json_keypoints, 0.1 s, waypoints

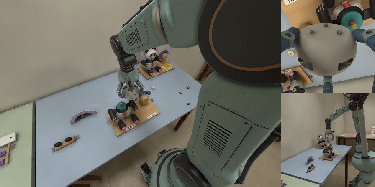R 381 28 228, 0 -1 -100, 77 64 -1, 87, tips 0 -56 147, 43 24 146, -44 24 146. Base. Head -31 52. Camera 37 171 675, 53 -32 -79, -51 -86 0
{"arm": {"points": [381.0, 29.1, 347.7, 339.8, -6.3, 227.9, 422.2, 62.6, 227.4], "thumb": [0.0, -55.6, 146.7], "index": [42.9, 24.1, 146.3], "middle": [-44.0, 24.4, 146.3]}, "base": [0.0, 0.0, 0.000], "head": [-0.540, 0.908]}

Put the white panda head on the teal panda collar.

{"arm": {"points": [388.4, 83.7, 341.6, 364.0, 44.6, 221.7, 413.8, 121.9, 221.6], "thumb": [0.0, -39.6, 145.8], "index": [18.8, 12.0, 141.2], "middle": [-20.0, 12.2, 141.3]}, "base": [0.0, -0.4, 0.000], "head": [-0.526, 0.907]}
